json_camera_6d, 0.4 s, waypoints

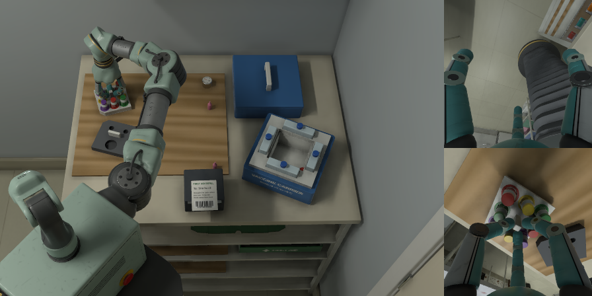R -375 -191 1841, -4 53 85, 33 80 -49, 16, tips 0 -15 147, 14 8 146, -14 8 147. L -711 131 1400, -3 54 84, 59 -67 45, 142, tips 0 82 147, 71 -41 147, -71 -41 147. Base. Camera 2362, 4 -54 -84
{"right": {"position": [-0.375, -0.191, 1.841], "rotation": [0.944, -0.260, 0.204, 0.329, 0.805, -0.494], "gripper": 0.016, "thumb": [0.000, -0.015, 0.147], "index": [0.014, 0.008, 0.146], "middle": [-0.014, 0.008, 0.147]}, "left": {"position": [-0.711, 0.131, 1.400], "rotation": [-0.805, -0.515, 0.295, 0.593, -0.668, 0.450], "gripper": 0.142, "thumb": [0.000, 0.082, 0.147], "index": [0.071, -0.041, 0.147], "middle": [-0.071, -0.041, 0.147]}, "base": [0.000, 0.000, 0.000]}

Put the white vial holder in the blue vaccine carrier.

{"right": {"position": [-0.375, -0.191, 1.841], "rotation": [0.944, -0.260, 0.205, 0.329, 0.806, -0.492], "gripper": 0.000, "thumb": [0.000, -0.005, 0.142], "index": [0.001, 0.001, 0.140], "middle": [-0.001, 0.001, 0.141]}, "left": {"position": [-0.711, 0.131, 1.400], "rotation": [-0.805, -0.515, 0.296, 0.593, -0.668, 0.450], "gripper": 0.142, "thumb": [0.000, 0.082, 0.147], "index": [0.071, -0.041, 0.147], "middle": [-0.071, -0.041, 0.147]}, "base": [0.000, 0.000, 0.000]}
